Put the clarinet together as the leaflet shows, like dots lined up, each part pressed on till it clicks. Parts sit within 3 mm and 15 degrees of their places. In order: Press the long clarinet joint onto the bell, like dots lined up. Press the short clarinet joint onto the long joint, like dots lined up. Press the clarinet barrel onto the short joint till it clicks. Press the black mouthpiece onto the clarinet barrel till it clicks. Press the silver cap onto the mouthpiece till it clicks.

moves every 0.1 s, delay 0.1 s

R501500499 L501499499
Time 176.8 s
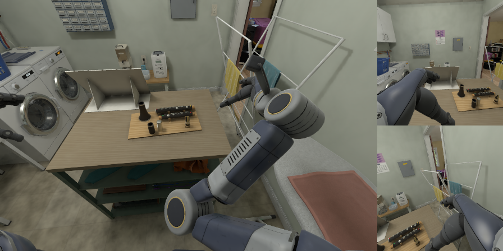C544 R539563352452562562565478573096t515488623i521606624m504606625r487607622l472604602e504597277 L394560320548570553536539415096t515512623i521394624m504394625r487393622l472396602e393607246 E501544

R501498499 L501498499
R501494498e500495500 L502494499e500495500
R502488498e500489499 L502488499e501489500
R502483499e500484499 L501482498e501483500
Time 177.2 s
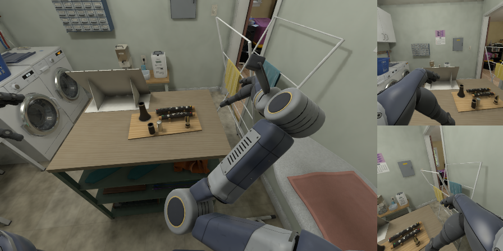C544 R539563352452562561565478573096t515488623i521606624m504606625r487607622l472604602e504597278 L394560320548570553536539415096t515512623i521394624m504394625r487393622l472396602e393608246 E501544

R501479499e500480500 L501478498e500480501
R501475498e499476502 L501474498e498476501
R501474498e499475503 L501473499e497475501
R501476499e500478501 L501476499e499478501
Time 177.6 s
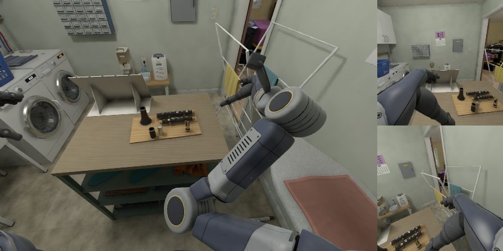C544 R539562352452562561565478573096t515488623i521606624m504606625r487607622l472604602e503597278 L394559320548570553536539415096t515512623i521394624m504394625r487393622l472396602e393608246 E501544

R501477499e500478501 L502477499e500479501
R502479499e500480499 L502479499e501480500
R502478499e500479500 L502478499e500479500
R502479499e500480499 L501479498e501480500
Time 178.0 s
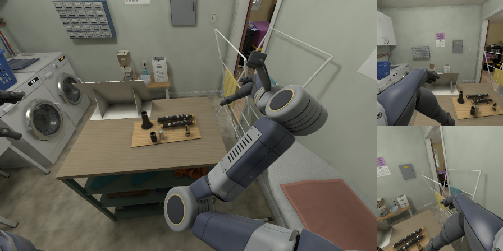C544 R539561352452562561565478573096t515488623i521606624m504606625r487607622l472604602e503596278 L394559320548570553536539415096t515512623i521394624m504394625r487393622l472396602e392607246 E501544

R501479499e500480499 L501479498e501480500
R501479498e500480499 L501478499e500479500
R501479498e500479499 L501478499e500479500
R501479499e500480499 L501478498e500479500
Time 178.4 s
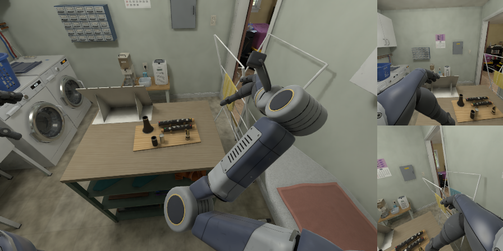C544 R539561352452562561565478573096t515488623i521606624m504606625r487607622l472604602e503596278 L394559320548570553536539415096t515512623i521394624m504394625r487393622l472396602e392607246 E501544

R501478499e500479500 L502478498e500479501
R502479498e500480500 L502479499e500480501
R502480498e500480500 L501479499e500480500
R502480499e500480500 L501479499e500480500
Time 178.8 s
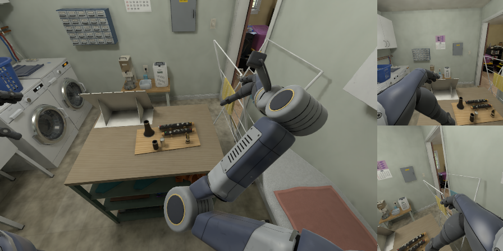C544 R539561352452562561565478573096t515488623i521606624m504606625r487607622l472604602e503596278 L394559320548570553536539415096t515512623i521394624m504394625r487393622l472396602e392607246 E501544

R501480499e500481499 L501480498e501481500
R501481499e500482498 L502481498e502482500
R501483498e501484496 L502483498e503483499
R501488498e501488496 L501488499e503488499
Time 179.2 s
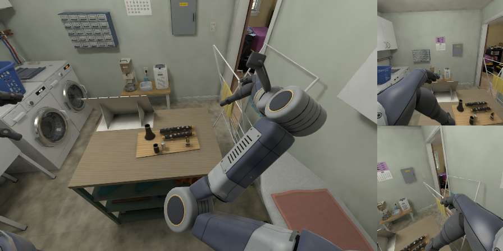C544 R539562352452562561565478573096t515488623i521606624m504606625r487607622l472604602e503597278 L394559320548570553536539415096t515512623i521394624m504394625r487393622l472396602e393608246 E501544

R502494498 L501494499
hold
R501499499
hold
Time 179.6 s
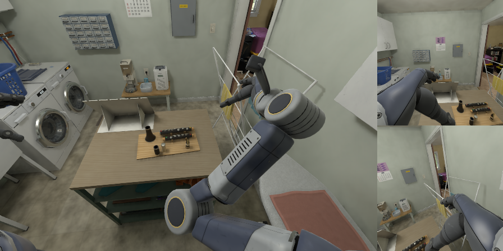C544 R539563352452562561565478573096t515488623i521606624m504606625r487607622l472604602e504597277 L394560320548570553536539415096t515512623i521394624m504394625r487393622l472396602e393607246 E501544

hold
hold
B504502502
B512506506
B523512512
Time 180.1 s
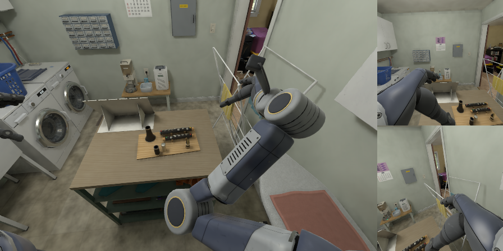C544 R539563352452562562565478573096t515488623i521606624m504606625r487607622l472604602e503597278 L394560320548570553536539415096t515512623i521394624m504394625r487393622l472396602e393607246 E501544

B533518518
B541523523
B546527525
B550529527
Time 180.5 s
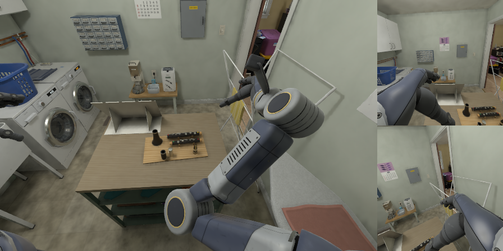C544 R538563353451562562565478573096t515488623i521606624m504606625r487607622l472604602e502597279 L394560321548570553536539416096t515512623i521394624m504394625r487393622l472396602e392607247 E501544

B551529528
B549528527
B545525525
B539522521
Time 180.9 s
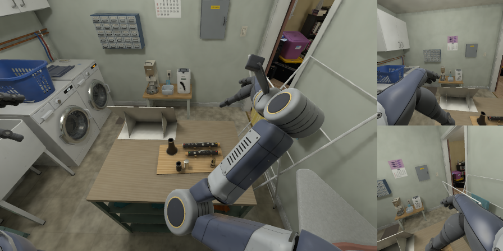C544 R539563352452563561565478573096t515488623i521606624m504606625r487607622l472604602e504596276 L394561320548570553536539415096t515512623i521394624m504394625r487393622l472396602e394607245 E501544

B531517517
B522512512
B511506507
hold
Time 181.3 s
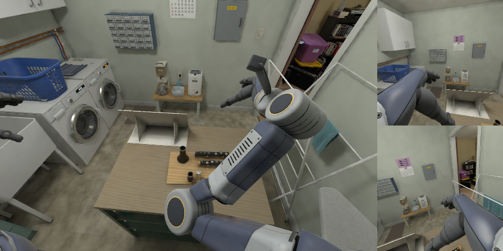C544 R539563351452563561565478573096t515488623i521606624m504606625r487607622l472604602e505596276 L395561319548570553536539415096t515512623i521394624m504394625r487393622l472396602e394607244 E501544

hold
hold
hold
hold
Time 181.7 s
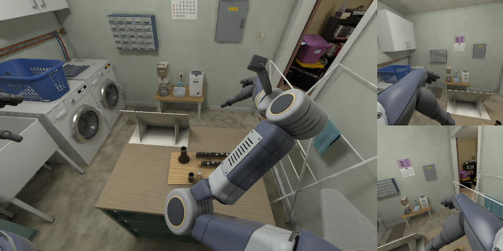C544 R539562352452562562565478573096t515488623i521606624m504606625r487607622l472604602e503596278 L395560320548570553536539416096t515512623i521394624m504394625r487393622l472396602e393607247 E501544

hold
hold
hold
hold
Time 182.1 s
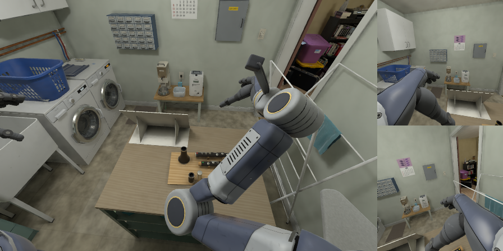C544 R539563352452563561565478573096t515488623i521606624m504606625r487607622l472604602e504596277 L394560320548570553536539415096t515512623i521394624m504394625r487393622l472396602e394607245 E501544

hold
E494498
E481494
E472491
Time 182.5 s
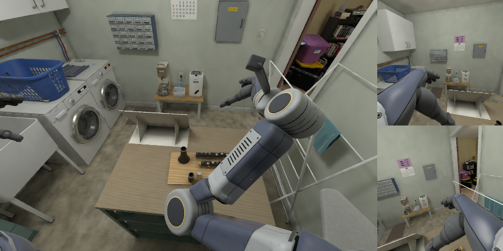C544 R538563352451562561564478573096t515488623i521606624m504606625r487607622l472604602e503596278 L394560320548570553537539416096t515512623i521394624m504394625r487393622l472396602e393607246 E501544

R501500499 E475492
hold
L502499498
hold
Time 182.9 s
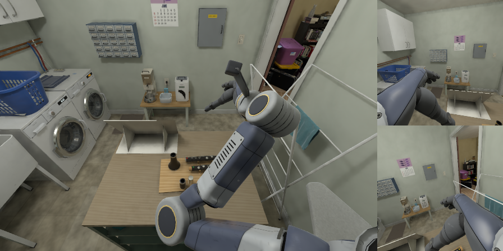C542 R526564355446562556557478579096t515488623i521606624m504606625r487607622l472604602e498597277 L385561308542570558545539420096t515512623i521394624m504394625r487393622l472396602e392608234 E495542

hold
hold
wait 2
R501499499
R502496501501500499500
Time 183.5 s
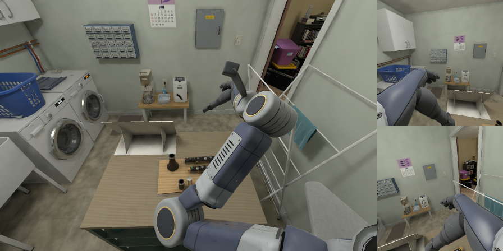C542 R525564355445562556556478580096t515488623i521606624m504606625r487607622l472604602e498597277 L385561307542570558546539420096t515512623i521394624m504394625r487393622l472396602e392608233 E495542

R502492505503500497500e506504506
R502488508505500495500e511508510
R501486511507500494500e514509511
R500483514508500492500e517510513
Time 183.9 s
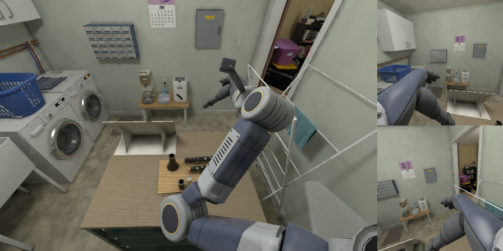C542 R525560358449562559555471578096t515488623i521606624m504606625r487607622l472604602e501599279 L385561307542570558546539420096t515512623i521394624m504394625r487393622l472396602e392608233 E495542

R498483516508500490500e521511515
R496484518509500489500e525513516
R494487520509499488500e529515516
R491492521508498487500e533515516
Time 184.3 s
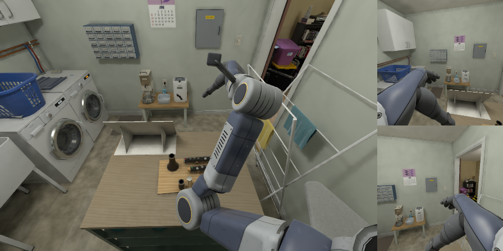C542 R523553367458562567548453574096t515488623i521606624m504606625r487607622l472604602e509603286 L385561307542570558546539420096t515512623i521394624m504394625r487393622l472396602e392608233 E495542

R489499523507497486500e536515514
R487509524505496485500e538516511
R487519525503496485500e541516508
R488531526500496486500e542515505
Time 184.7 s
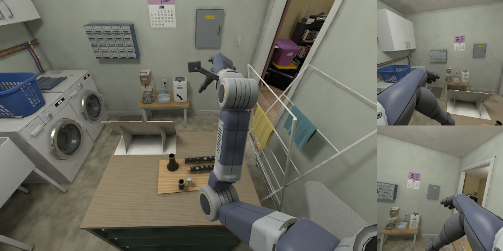C542 R518555378469565570532438571096t515488623i521606624m504606625r487607622l472604602e524609292 L385561307542570558546539420096t515512623i521394624m504394625r487393622l472396602e392608233 E495542

R490543525498495486500e542515501
R493554524496495487500e542515498
R497563521494495489500e541513494
R502571517491496491500e538512491
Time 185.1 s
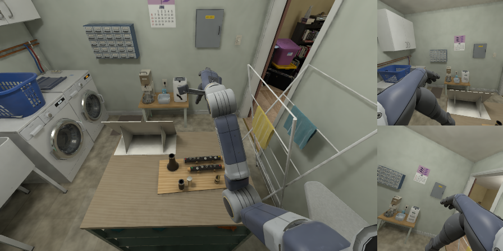C542 R514576389479573565514436576096t515488623i521606624m504606625r487607622l472604602e543616293 L385561307542570558546539420096t515512623i521394624m504394625r487393622l472396602e392608233 E495542

R507576511490496492500e535511488
R510578506489497493500e532510486
R513578501488498495500e528509486
R514576496488498497500e525508485
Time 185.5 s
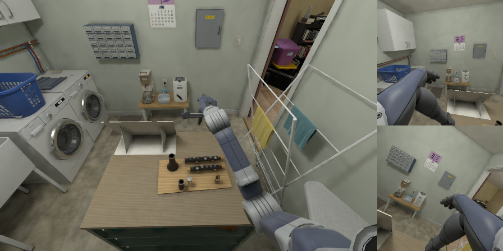C542 R517610393486584552503448585096t515488623i521606624m504606625r487607622l472604602e558621288 L385561307542570558546539420096t515512623i521394624m504394625r487393622l472396602e392608233 E495542

R515571491489499498500e521507485
R515564488490499499500e518505485
R514556487491500500500e514504487
R512546487492500500500e511503490
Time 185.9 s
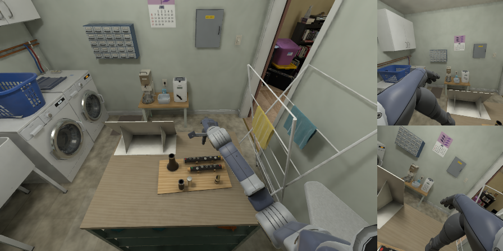C542 R523641389487592537500463593096t515488623i521606624m504606625r487607622l472604602e568625281 L384561307542570558546539420096t515512623i521394624m504394625r487393622l472396602e392608233 E495542

R510538487493500500500e508503492
R508528489495500500500e506502494
R505518493497500500500e504501497
R503508496
